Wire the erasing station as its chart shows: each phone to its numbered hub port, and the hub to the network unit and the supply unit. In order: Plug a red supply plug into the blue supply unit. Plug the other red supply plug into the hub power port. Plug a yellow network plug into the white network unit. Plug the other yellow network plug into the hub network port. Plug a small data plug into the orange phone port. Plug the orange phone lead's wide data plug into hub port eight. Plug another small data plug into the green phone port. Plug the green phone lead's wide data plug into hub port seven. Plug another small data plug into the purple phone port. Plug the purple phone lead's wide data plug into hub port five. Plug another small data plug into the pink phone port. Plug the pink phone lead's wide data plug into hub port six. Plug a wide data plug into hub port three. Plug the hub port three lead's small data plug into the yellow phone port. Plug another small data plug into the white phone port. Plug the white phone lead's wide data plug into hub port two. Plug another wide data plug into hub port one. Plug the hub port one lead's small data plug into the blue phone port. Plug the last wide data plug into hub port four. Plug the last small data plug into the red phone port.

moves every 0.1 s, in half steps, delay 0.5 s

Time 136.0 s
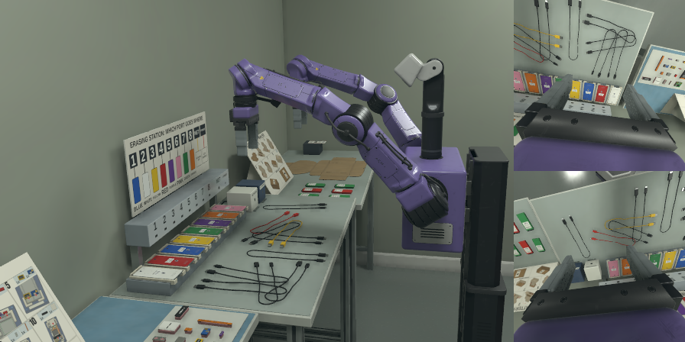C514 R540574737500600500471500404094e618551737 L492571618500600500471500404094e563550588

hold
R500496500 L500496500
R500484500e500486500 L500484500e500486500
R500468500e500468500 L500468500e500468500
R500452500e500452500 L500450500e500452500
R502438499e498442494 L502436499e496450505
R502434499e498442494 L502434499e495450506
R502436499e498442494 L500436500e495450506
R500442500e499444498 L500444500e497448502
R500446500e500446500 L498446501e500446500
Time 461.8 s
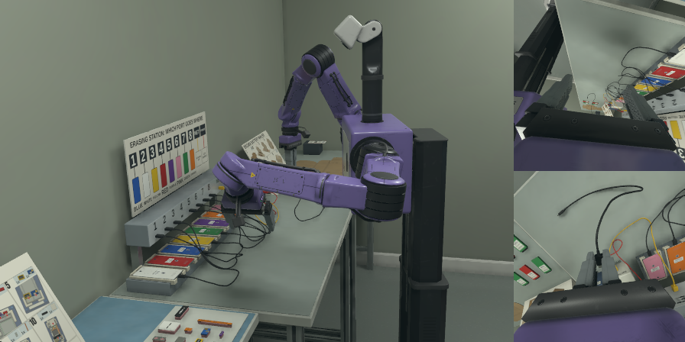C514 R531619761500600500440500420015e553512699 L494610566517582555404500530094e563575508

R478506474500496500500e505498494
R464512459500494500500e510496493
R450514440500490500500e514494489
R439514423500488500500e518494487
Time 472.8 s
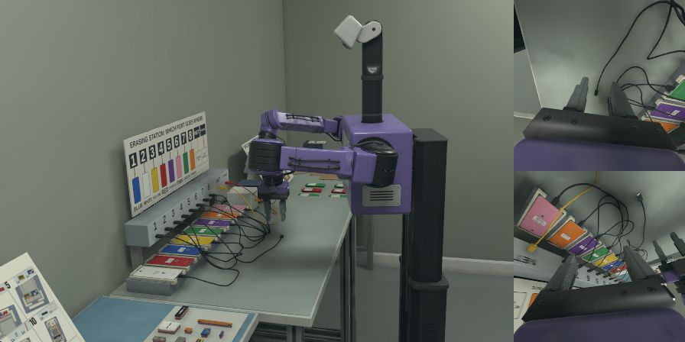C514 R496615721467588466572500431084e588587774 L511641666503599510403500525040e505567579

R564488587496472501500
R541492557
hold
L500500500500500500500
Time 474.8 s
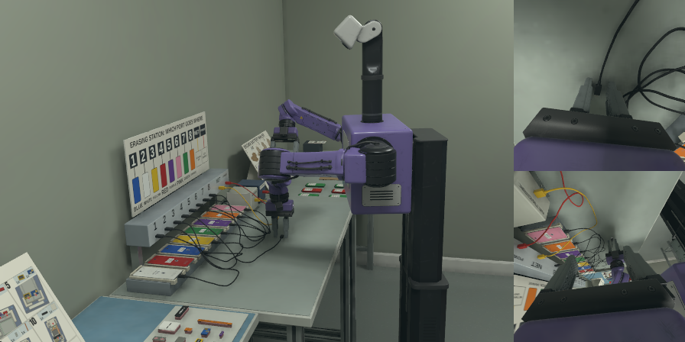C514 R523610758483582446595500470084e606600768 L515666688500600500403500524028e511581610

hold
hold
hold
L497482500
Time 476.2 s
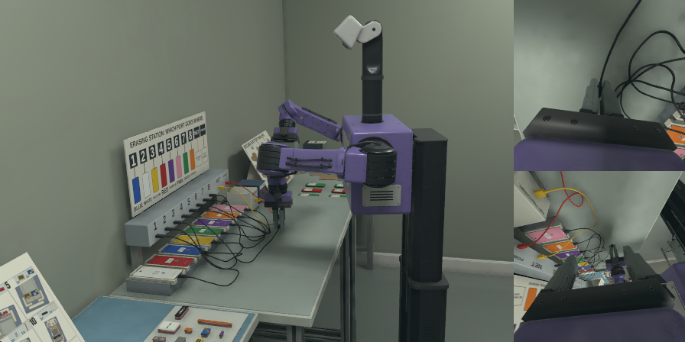C514 R523610759483582446595500470084e606600768 L514656687500600500402500521011e510575608

L418504372497428500500e500480394
L418502372498428501500e507480400
L419502370498428501500e512484403
L418502372500428500500e515488411
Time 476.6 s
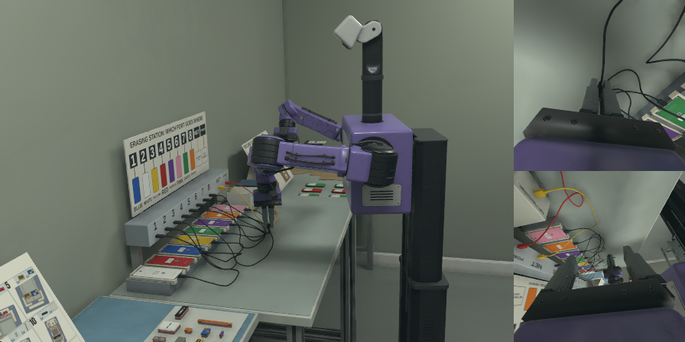C514 R523610758483582446595500470084e606600768 L503651671500600501400500490011e506568592

L419504370499430498500e519492416
L418502372499430498500e520492424
L417504374499432498500e521498432
L415508391498438501500e515504451
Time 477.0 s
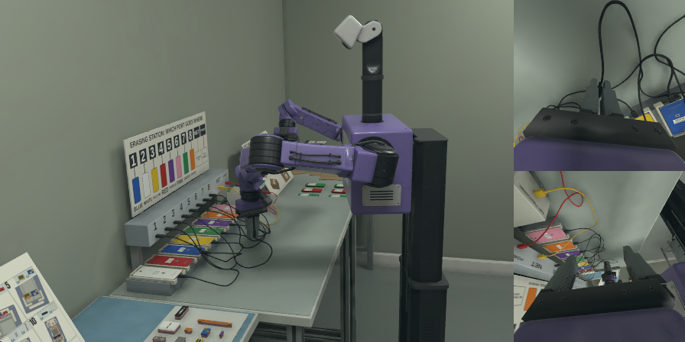C514 R523610758483582446595500470084e606600768 L489651650500600500413500451011e505564574

L414512412498446501500e506512475
L419520449498464501500e494524505
L426524481
L441526505
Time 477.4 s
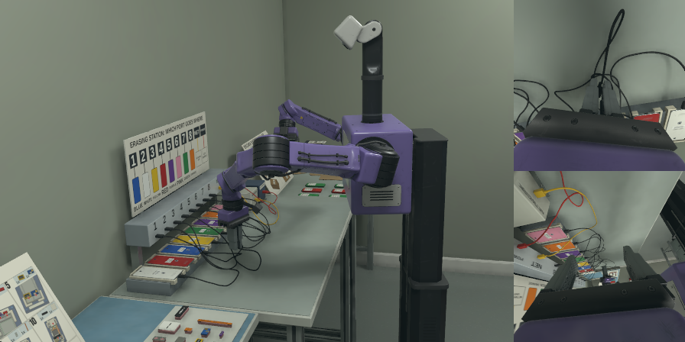C514 R523610758483582446595500470084e606600768 L476652629500600500439500421011e508562559

L454522512
L473514511
L488506507501500502500
hold
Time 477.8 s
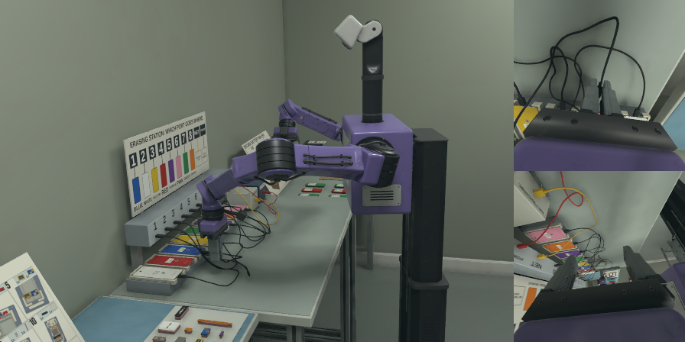C514 R523610758483582446595500470084e606600768 L462653613500600500468500405011e509564554

hold
L500500500
hold
hold
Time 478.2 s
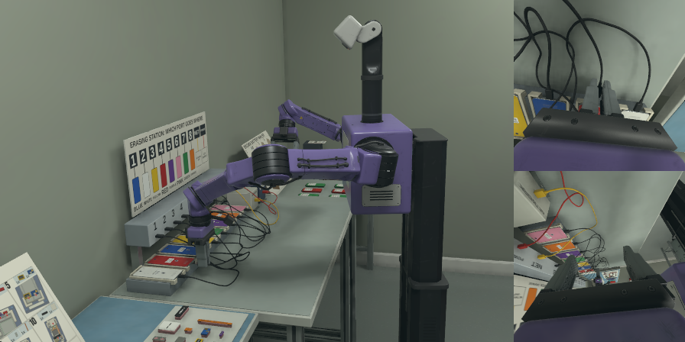C514 R523610759483582446595500470084e606600768 L453657614501600500471500404011e507568559

hold
L500500500
L494500502
L488500504
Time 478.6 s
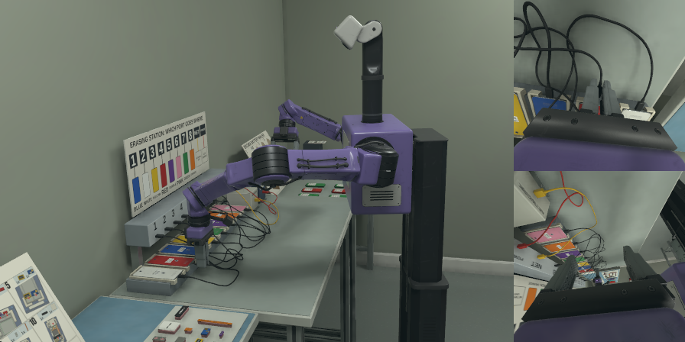C514 R523610758483582446595500470084e606600768 L453657614500600500471500404011e507569560

L484500505
L482500506
L481500504
L480500507
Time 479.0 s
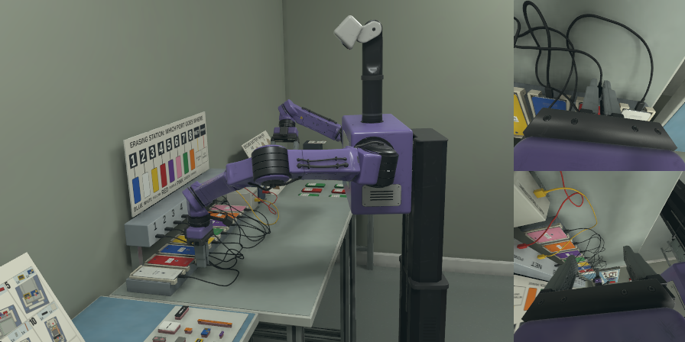C514 R523610758483582446595500470084e606600768 L453657614500600500471500404011e507569560

L479500506
L475500507
hold
L479500506
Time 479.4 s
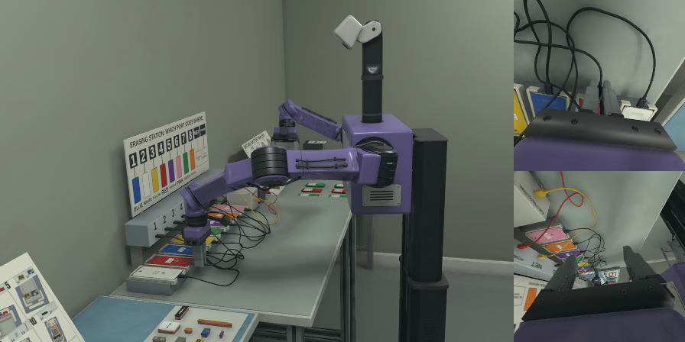C514 R523610758483582446595500470084e606600768 L450657615500600500471500404011e506570562

R496502501
hold
hold
hold
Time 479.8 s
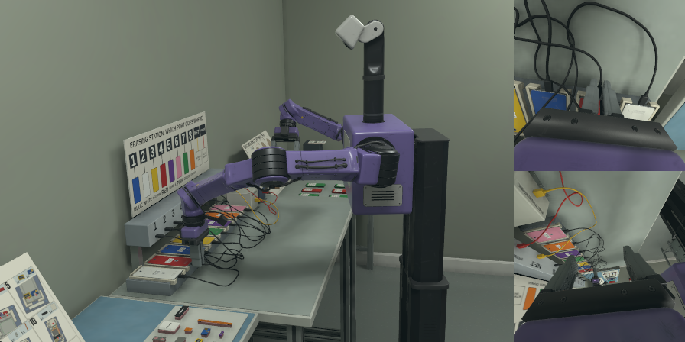C514 R524610758483582446596501470084e606600768 L449657615501600500470500404011e506571565

L491500502
L497500500501500504510
L499500498501500504506
hold
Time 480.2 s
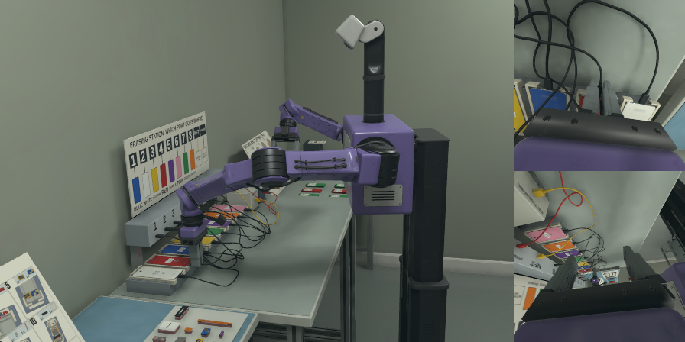C514 R524610758483582446595501470084e606600768 L448657616502600499471500404011e505571566

hold
hold
hold
L500498500
L500494500
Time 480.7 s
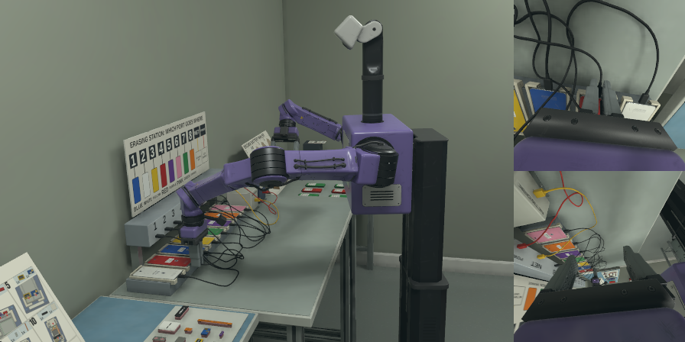C514 R523610758483582446595500470084e606600768 L448657616501600500470500404011e506570565

L503486500
L506474498e503490488
L516460495500500500540
L542446486500500500540
L573434477500500500540
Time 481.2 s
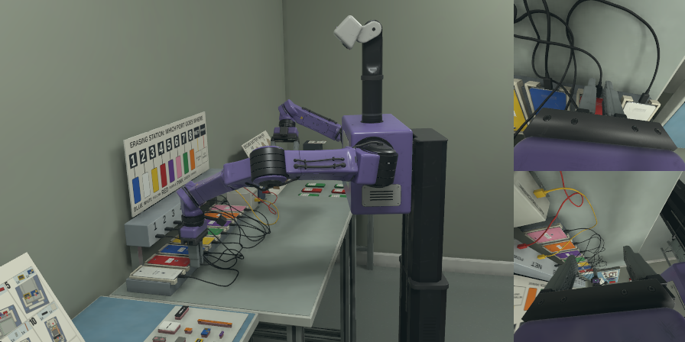C514 R523610758483582446595500470084e606600768 L448657616500600500470500404017e506570564

L589418472499500498510e540434424
L594406472
L588398474500500497500
L579400475
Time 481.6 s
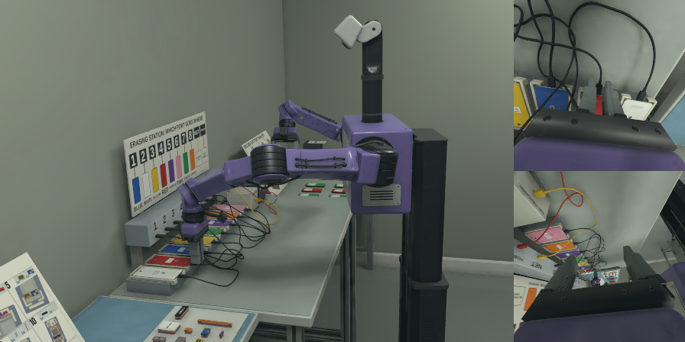C514 R523610758483582446595500470084e606599768 L449654615500600500470500404019e506568562

L563418480e543458455
L545440486
L527468492
hold
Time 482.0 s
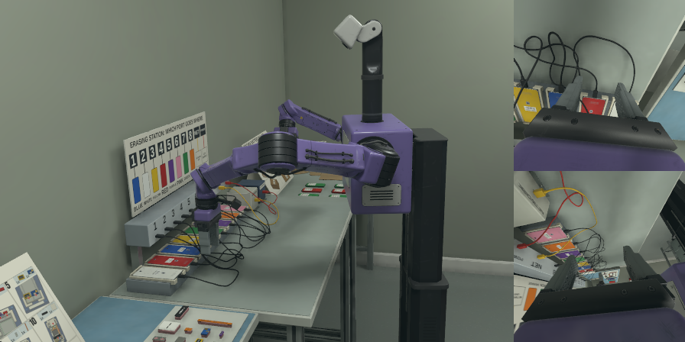C514 R523610758483582446595500470084e606600768 L461641612499600500471499404060e512558551

L504496499
hold
hold
hold
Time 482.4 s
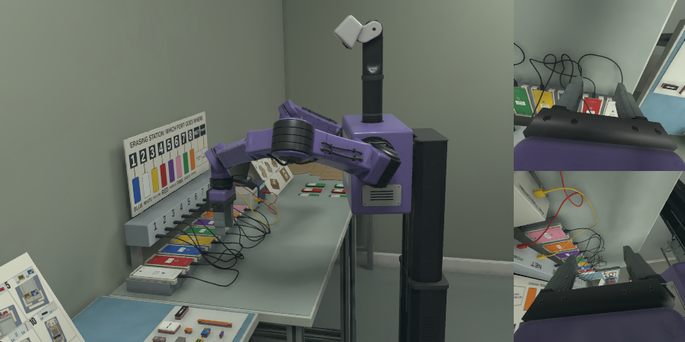C514 R523610758483582446595500470084e606600768 L472627608499600500470500404060e520550542

hold
hold
hold
hold
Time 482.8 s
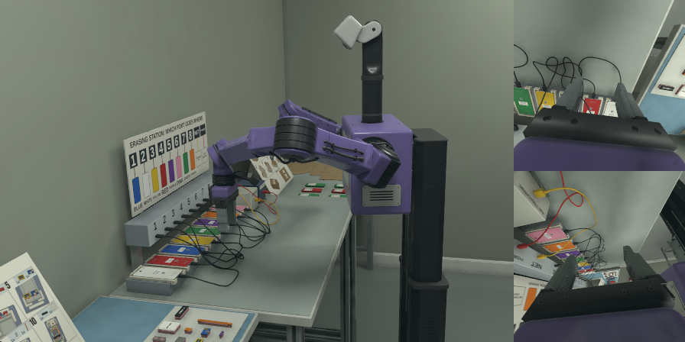C514 R523610758483582446595500470084e606600768 L474625608500600500470500404060e521549542

hold
hold
hold
hold
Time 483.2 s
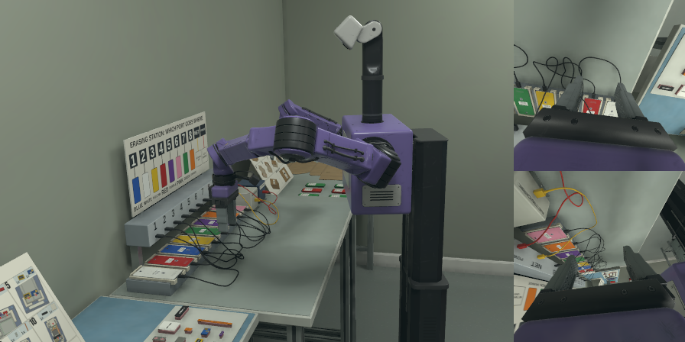C514 R523610758483582446595500470084e606600768 L474625608500600500470500404060e521549542

hold
hold
hold
hold
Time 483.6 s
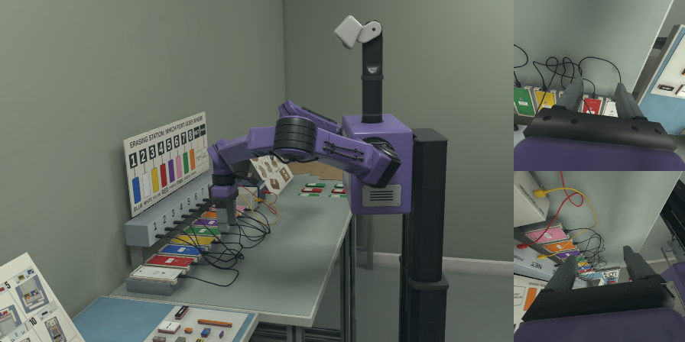C514 R523610758483582446595500470084e606600768 L474625608500600500470500404060e521549542

done
